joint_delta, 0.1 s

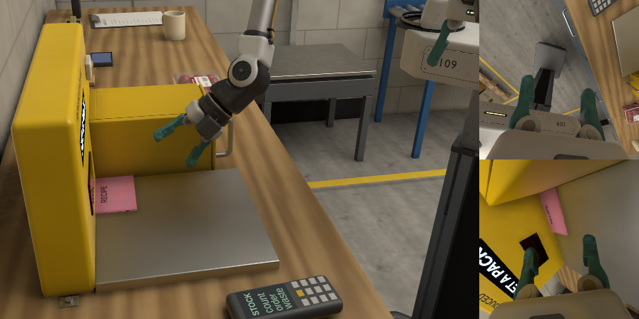R joints 76 70 38 106 22 -38 36, 434 -517 1003, 51 -51 -70, -49 49 -72, 69. L joints -39 11 2 114 0 55 41, 336 -60 1236, 0 0 -100, 0 -100 0, 72. Torso joints 872. Camera 1154 65 1486, -75 -46 -48, -53 85 3

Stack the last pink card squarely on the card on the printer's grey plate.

R528474523587456428536503 L500500500499500500500500
